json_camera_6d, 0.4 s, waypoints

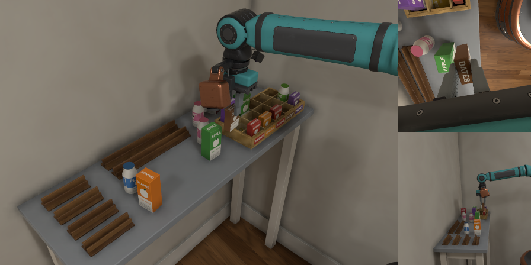R 93 -65 962, -1 82 58, 80 35 -49, 21. Camera 685, 0 -81 -58
{"arm": {"position": [0.093, -0.065, 0.962], "rotation": [0.599, -0.457, 0.657, 0.800, 0.351, -0.486], "gripper": 0.021}}

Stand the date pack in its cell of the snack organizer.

{"arm": {"position": [0.201, -0.137, 1.055], "rotation": [0.643, -0.439, 0.627, 0.765, 0.374, -0.523], "gripper": 0.019}}
